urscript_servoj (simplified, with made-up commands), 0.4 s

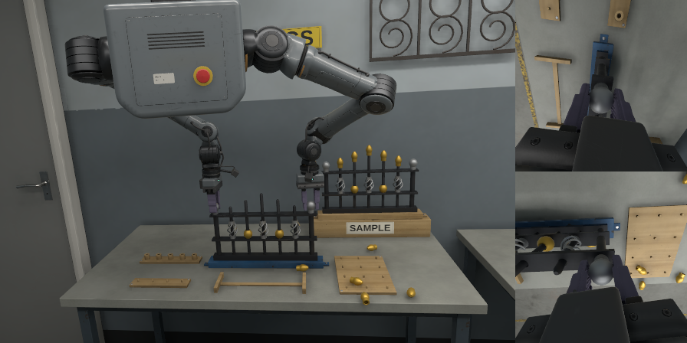R joints -22 67 -16 115 -62 -36 110, 234 -399 997, 0 0 -100, -10 -99 0, 33. L joints 77 -7 -125 88 -56 -12 -103, 322 -50 997, 0 0 -100, 95 -31 0, 33. Torso joints 697. Base. Camera -1088 -66 1468, 97 -11 -24, -12 -99 -6
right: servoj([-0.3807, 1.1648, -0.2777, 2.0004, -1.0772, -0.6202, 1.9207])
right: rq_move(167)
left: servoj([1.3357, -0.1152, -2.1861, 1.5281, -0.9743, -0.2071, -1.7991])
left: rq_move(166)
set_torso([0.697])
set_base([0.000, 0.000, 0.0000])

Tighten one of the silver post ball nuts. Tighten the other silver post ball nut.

right: servoj([-0.4336, 1.0690, -0.1524, 1.9873, -1.1615, -0.6663, 2.7179])
right: rq_move(194)
left: servoj([1.3889, -0.1601, -2.2626, 1.5377, -0.9049, -0.1567, -2.5652])
left: rq_move(194)
set_base([0.000, 0.000, 0.0002])
